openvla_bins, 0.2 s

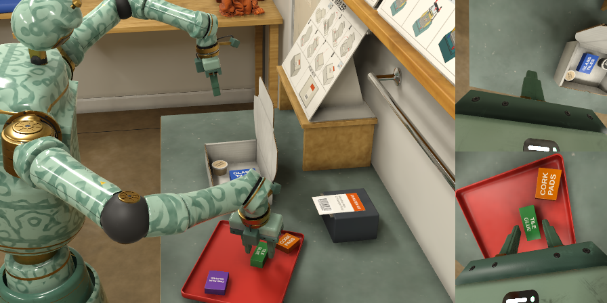R 75 228 1406, 12 70 70, 94 16 -32, 45. L -34 -182 1833, 17 85 50, 14 48 -86, 0. Base. Camera 933, -3 -87 -50

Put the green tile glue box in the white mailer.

129 134 135 128 128 128 105 128 128 128 128 128 128 0 128 128 128
